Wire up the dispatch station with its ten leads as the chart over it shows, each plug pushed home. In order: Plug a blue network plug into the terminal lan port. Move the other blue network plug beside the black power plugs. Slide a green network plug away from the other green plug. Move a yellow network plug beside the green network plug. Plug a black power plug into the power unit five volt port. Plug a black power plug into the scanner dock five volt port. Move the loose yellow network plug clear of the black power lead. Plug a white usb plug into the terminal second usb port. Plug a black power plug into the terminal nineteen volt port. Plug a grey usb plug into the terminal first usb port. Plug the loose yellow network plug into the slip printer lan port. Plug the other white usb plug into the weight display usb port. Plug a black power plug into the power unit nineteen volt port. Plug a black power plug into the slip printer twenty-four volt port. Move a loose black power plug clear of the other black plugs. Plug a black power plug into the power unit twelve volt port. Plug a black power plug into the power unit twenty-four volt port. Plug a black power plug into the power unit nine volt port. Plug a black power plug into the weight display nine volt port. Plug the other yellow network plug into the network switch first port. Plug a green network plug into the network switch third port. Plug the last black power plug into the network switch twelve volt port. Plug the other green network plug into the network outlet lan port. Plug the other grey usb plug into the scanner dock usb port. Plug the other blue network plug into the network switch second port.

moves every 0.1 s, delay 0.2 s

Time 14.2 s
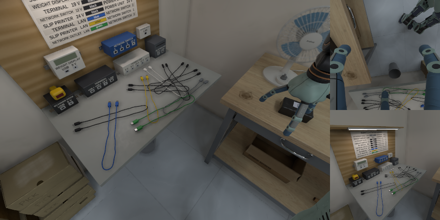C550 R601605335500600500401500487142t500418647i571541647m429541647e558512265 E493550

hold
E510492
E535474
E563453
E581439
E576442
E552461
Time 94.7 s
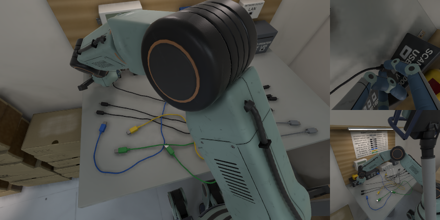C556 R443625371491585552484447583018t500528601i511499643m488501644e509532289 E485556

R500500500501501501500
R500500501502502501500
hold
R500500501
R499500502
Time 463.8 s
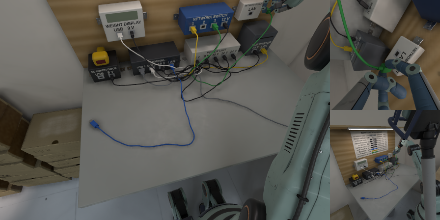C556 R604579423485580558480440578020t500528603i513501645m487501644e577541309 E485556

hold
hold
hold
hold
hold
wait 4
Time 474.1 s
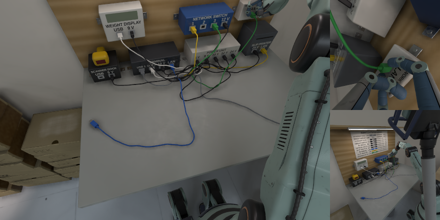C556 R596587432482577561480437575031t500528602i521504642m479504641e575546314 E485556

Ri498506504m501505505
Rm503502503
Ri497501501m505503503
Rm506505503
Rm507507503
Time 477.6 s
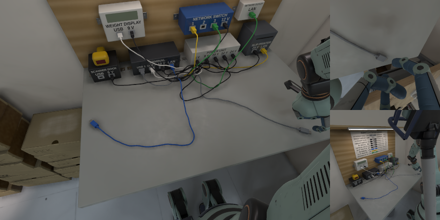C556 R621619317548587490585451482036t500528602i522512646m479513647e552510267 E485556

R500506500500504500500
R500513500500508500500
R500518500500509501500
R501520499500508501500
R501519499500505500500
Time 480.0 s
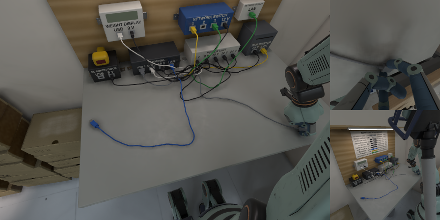C556 R621630316546587483582451470022t500528603i514504645m486504645e557513277 E485556

R475474515499481510500
R468476519499476511500
R465479521500473511500
R464481520500472511500
R462482519500472510500
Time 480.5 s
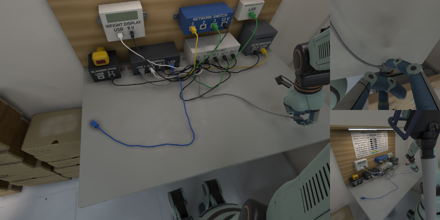C556 R611617322539592492592461492022t500528602i515503645m486502645e551509266 E485556

R457483516499471509500
R453485512498470508500
R449488508497470507500
R444490505496470506500
R443491503496470505500
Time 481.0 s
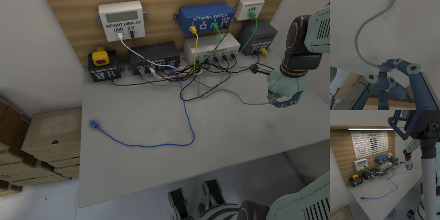C556 R589608332524597507588476542022t500528602i515503645m486502645e546507255 E485556

R442492503496469505500
R441493502496469506500
R442493501497470506500
R442495500499471505500
R441497499500472504500
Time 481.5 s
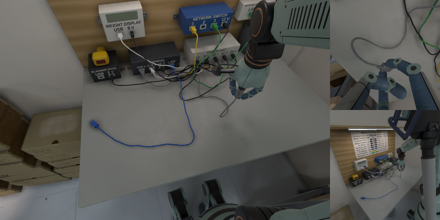C556 R561603334512599510557485581022t500528602i515502645m486502645e547506248 E485556

R441500497501473504500
R441503496503474504500
R441505495504475503500
R440505494504475503500
R441505494504475503500
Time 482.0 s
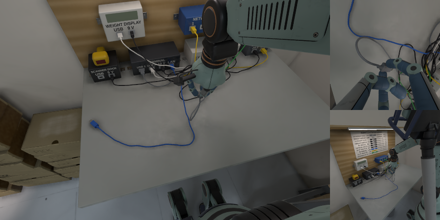C556 R526602333499599513505487599022t500528602i515502645m486502645e551506248 E485556

R442506495505476502500
R440507497506478502500
R440508499507481502500
R444508504508487503500
R445509510509492503500
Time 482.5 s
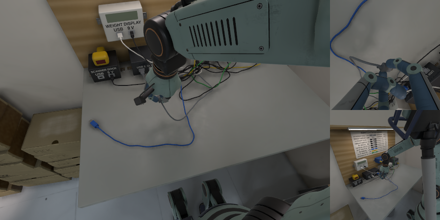C556 R493605330490598520462478590022t500528602i515502645m486502645e549507256 E485556

R448511515510499504500
R449512520510503505500
R451512523510506506500
R453512526510508506500
R459510529508509505500
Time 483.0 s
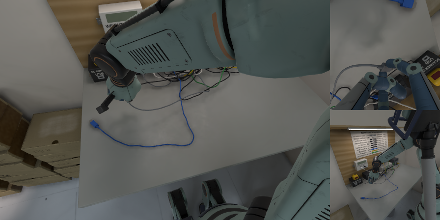C556 R464609336483593534455462581022t500528602i515502645m486502645e536511268 E485556

R467509533506508504500
R474507536504508502500
R479506537502507501500
R484504532501506501500
R490503524501505501500
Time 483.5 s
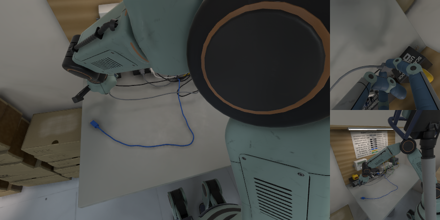C556 R444614353483587547469450581022t500528602i515502645m486502645e519521279 E485556

R495502514
hold
hold
hold
hold
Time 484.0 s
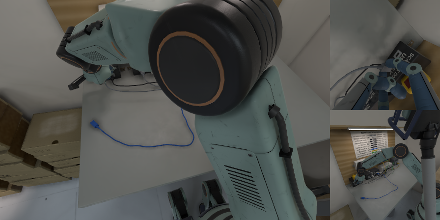C556 R439616364486586548476450583022t500528602i515502645m486503645e512528285 E485556

hold
hold
hold
hold
hold
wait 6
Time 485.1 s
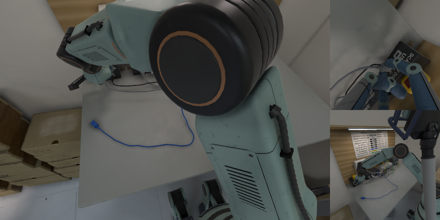C556 R439616364486586549476449583022t500528602i515501645m486503645e512527285 E485556

hold
hold
hold
hold
hold
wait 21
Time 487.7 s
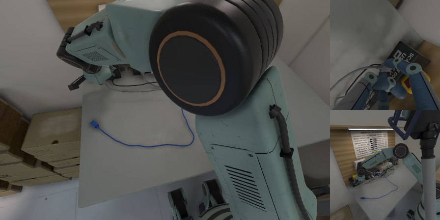C556 R439616364486586549476449583022t500528603i515501645m486503645e512527285 E485556

hold
hold
hold
hold
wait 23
R495506501500501501500
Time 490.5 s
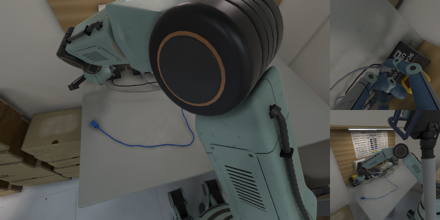C556 R439616364486586549476449583022t500528602i515501645m486503645e512527285 E485556

R490514502501503502500
R486519503502504502500
R486519504502504502500
R489514507502503502500
R493507510
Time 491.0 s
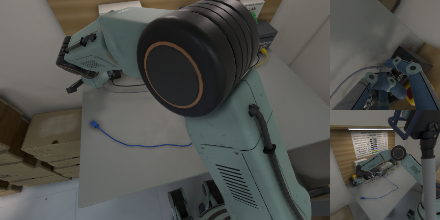C556 R435622365486585551480448583022t500528602i515501645m486503645e509531286 E485556

R497502507
hold
hold
hold
R500499500501503500500
R499499500502505500500
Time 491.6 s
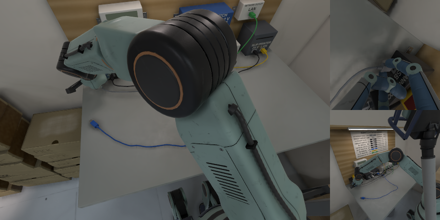C556 R432624368486584552483446582022t500528603i514501645m486503645e505535289 E485556

R499500501
R499500502500501500500
R499500502
R499500502
R499500503
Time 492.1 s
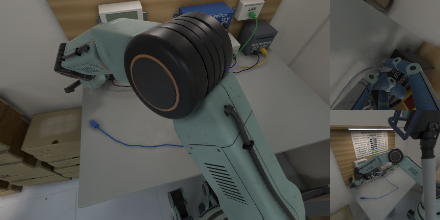C556 R432624368488583554486445582022t500528602i514501645m486503645e504535289 E485556

R499500503
R500500503
R500501504
R499501504
hold
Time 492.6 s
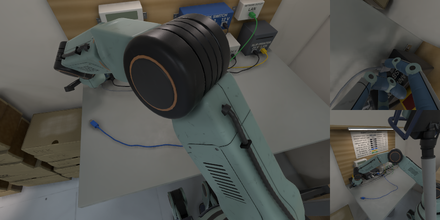C556 R432624370488583554486445582022t500528603i514499644m486502645e504536289 E485556

R499500504
R499500506
R499500506
R498500506
R498502506
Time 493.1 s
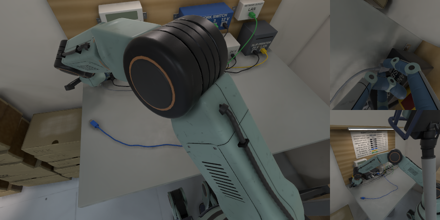C556 R431624371488584554486445582022t500528602i513497643m485500645e503537290 E485556

R498504507
R498502507
R498499507
R499501507
R499505506
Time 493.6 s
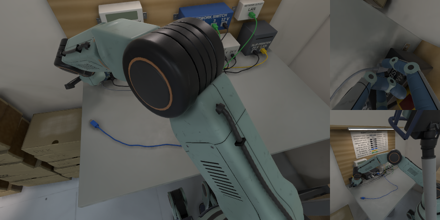C556 R431624372488584554486445582023t500528603i512494642m484497644e503538291 E485556

R498504505
R498502506
hold
hold
hold
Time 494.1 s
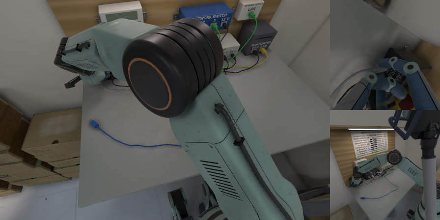C556 R431624373488584554486445582023t500528602i512493641m484497644e502538291 E485556

hold
hold
R499502504
R499502505
hold
hold
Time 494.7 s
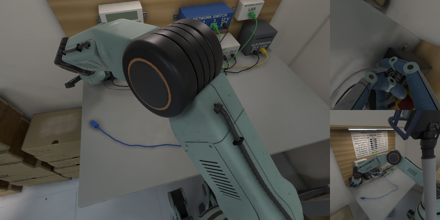C556 R431624373488584554486445582023t500528603i512493641m484497644e502538291 E485556

hold
R500501500
R501501495
R501502496
hold
hold
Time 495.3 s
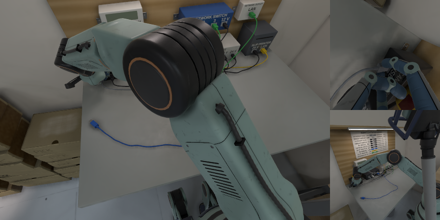C556 R431624372488583554486445582022t500528602i513495643m485499645e503538291 E485556

hold
Ri502504499m499503499
Rt500500499i510506498m490506498
hold
Ri510505498m490505498
Ri507508503m495505502
